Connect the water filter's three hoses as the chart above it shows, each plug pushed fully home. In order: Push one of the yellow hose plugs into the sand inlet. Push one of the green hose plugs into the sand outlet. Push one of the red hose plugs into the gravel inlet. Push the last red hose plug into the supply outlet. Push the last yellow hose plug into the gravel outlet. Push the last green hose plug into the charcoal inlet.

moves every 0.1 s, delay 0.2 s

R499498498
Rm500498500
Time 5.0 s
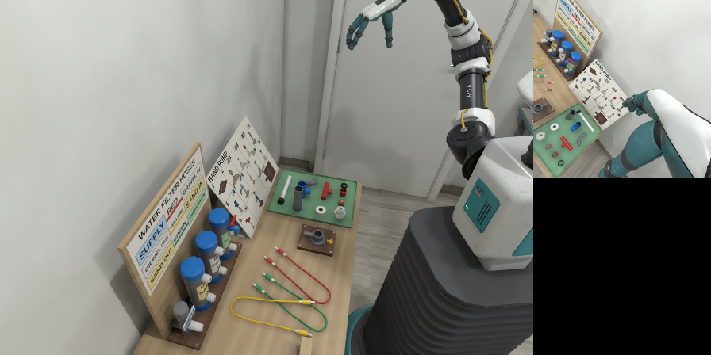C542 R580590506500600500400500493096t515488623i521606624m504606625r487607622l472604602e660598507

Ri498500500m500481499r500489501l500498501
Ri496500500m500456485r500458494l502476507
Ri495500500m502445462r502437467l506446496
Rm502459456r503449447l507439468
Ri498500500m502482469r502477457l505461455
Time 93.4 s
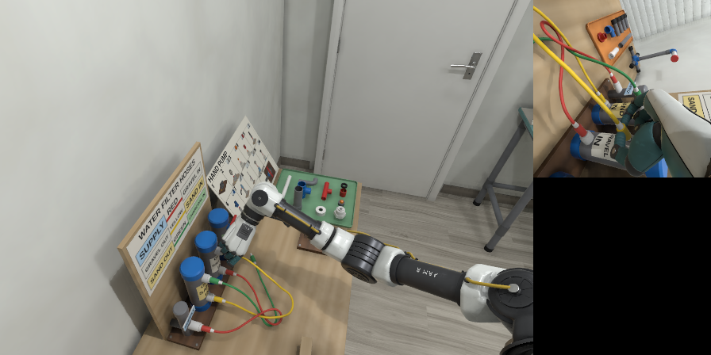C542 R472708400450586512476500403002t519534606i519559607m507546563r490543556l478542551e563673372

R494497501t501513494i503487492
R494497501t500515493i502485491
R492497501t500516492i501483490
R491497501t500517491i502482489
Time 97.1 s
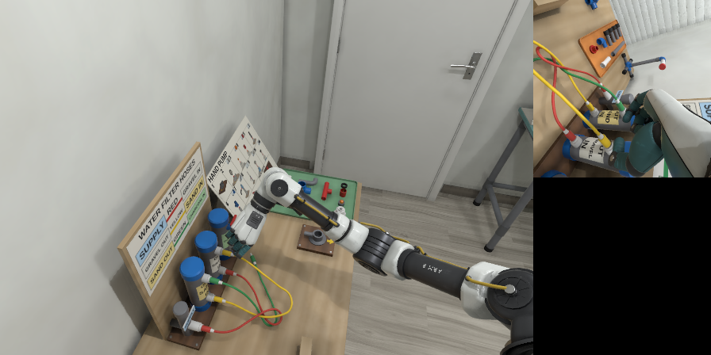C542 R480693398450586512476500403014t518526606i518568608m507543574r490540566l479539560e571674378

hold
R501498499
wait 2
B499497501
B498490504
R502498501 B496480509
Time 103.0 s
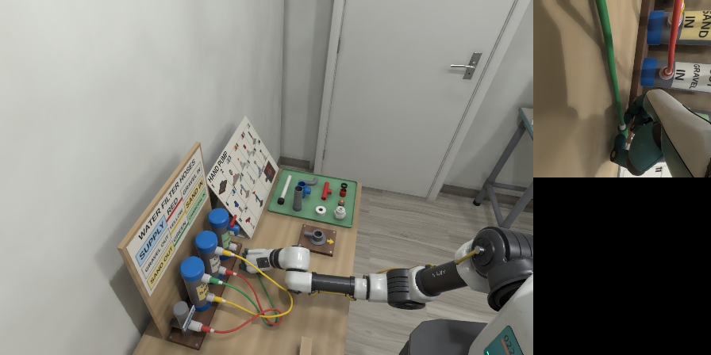C542 R487747423472564571407499464005t517532606i518561608m507543574r490540566l479539560e596706371

Rt501506496i501492495m500500497r500500498l500500498
Rt502512493i503487492r500500497
Rt502514493i503486492m500500497l501500497
Rt502514493i503485492m500500497r500500497
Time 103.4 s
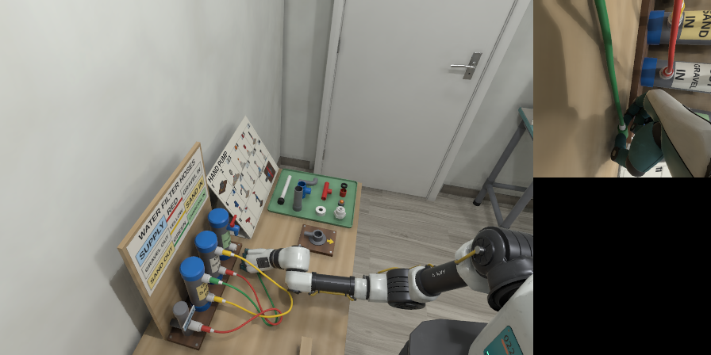C542 R487747424472564571407500464003t517533606i518559607m507543574r490540566l479539559e596706371

Rm500500497r500500497l501500498
Rm500500497l500500498
Rm500500497r500500497l500500498
hold
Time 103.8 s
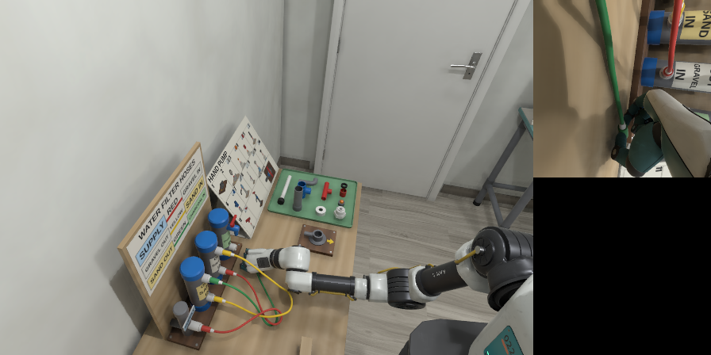C542 R487747423472564571407500464002t517534606i518559608m507543569r490540562l479539556e596706371

Rm500500497r500501497l500501498
R502496500
R503484500500499500500
R503475500501492500500t501513494i503487493m500501498r500501498l500501498
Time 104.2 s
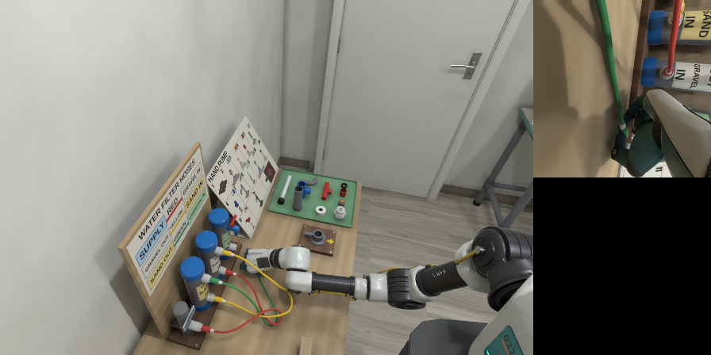C542 R487747423472564571407500464002t517534606i518559608m507543566r490540559l479540554e596706371

R504473498500482500500t500508496i502491495
R505477497500475500500t500507496i501492496
R505480497500473500500t501508496i499491495m500501499r499501499l500501499
R505481497500473500500t502510495i501489494
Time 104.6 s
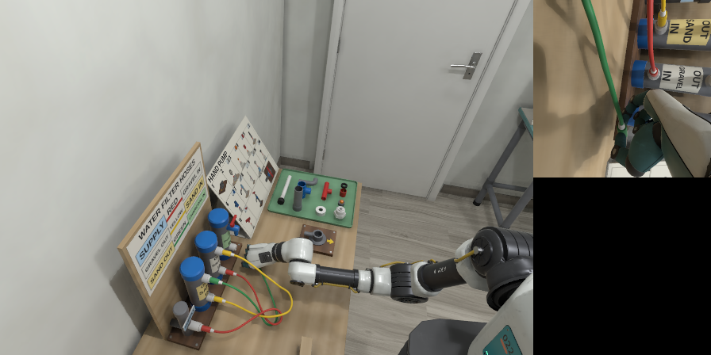C542 R488740424465564568411500453002t518534606i521559608m507544563r490542557l478541552e600705376

R504481497499472500500t502512494i502488493
R504481497499472500500t501514493i502486492r500501500
R504481498499472500500t501514492i502485491
R503481498500473500500t501516492i501484491
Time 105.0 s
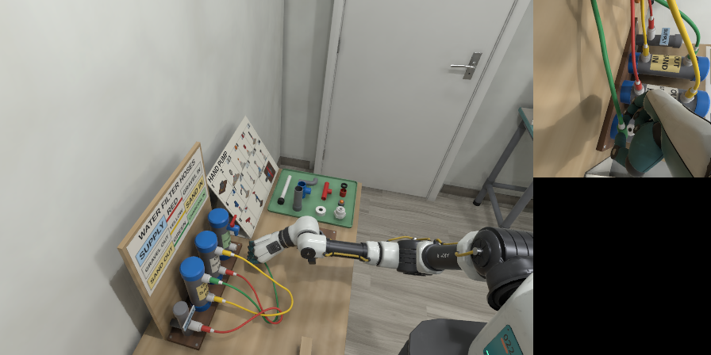C542 R489733422442564550435500424003t518534606i520559608m507545563r490542556l478542551e607697393

R502483498500478500500
R502487498499484500500
R501492499499490500500t501514492i502485491
Rt502513493i502487491
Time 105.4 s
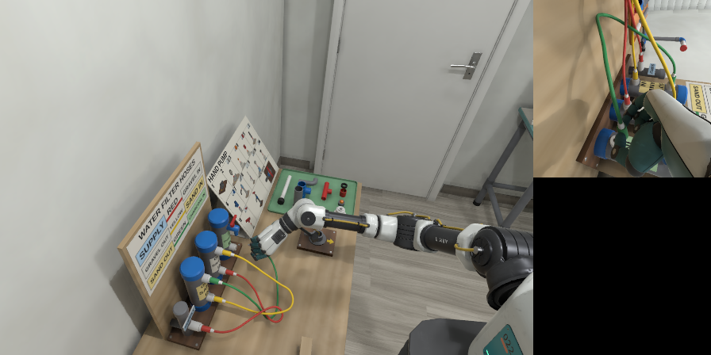C542 R489727421428564527465501406003t518534606i519558609m507545563r490543556l478542551e606686405

Rt501508496i500491495r500500499
Rt501507496i500492495
hold
hold
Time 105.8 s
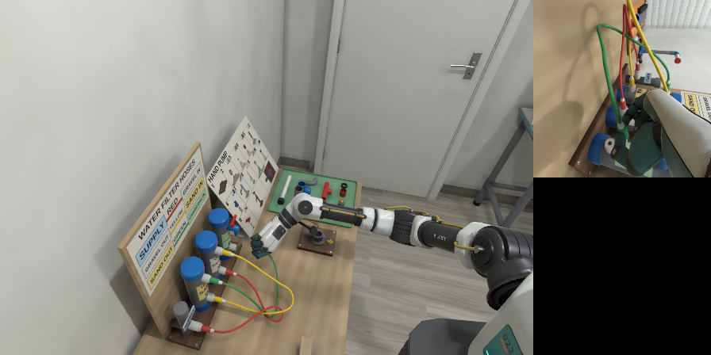C542 R489725421426564521473500404003t518534606i518558609m507545563r490543556l478542551e604684406

hold
hold
R496505501499499497500
R490512503498497494500
